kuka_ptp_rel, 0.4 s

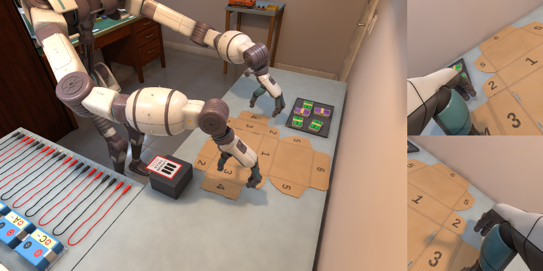R joints 89 33 -61 53 59 -65 13, 960 -329 922, -17 -1 -99, 98 6 -17, 90, tips 21 3 153, 30 113 155, 6 113 154. L joints 84 21 -58 66 41 -77 40, 925 105 914, -17 -2 -98, -98 -7 17, 90, tips 21 -3 153, 30 -113 155, 6 -113 154. Torso joints 494. Base. Camera 1126 -866 1582, -36 66 -66, 88 47 -1

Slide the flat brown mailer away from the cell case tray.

R: PTP_REL {A1 -0.74, A2 -0.44, A3 0.02, A4 -0.72, A5 -0.29, A6 0.95, A7 -0.18}
R: GRIP(89.8)
L: PTP_REL {A1 -0.70, A2 -0.27, A3 -0.09, A4 -0.80, A5 -0.44, A6 1.06, A7 -0.16}
L: GRIP(89.5)
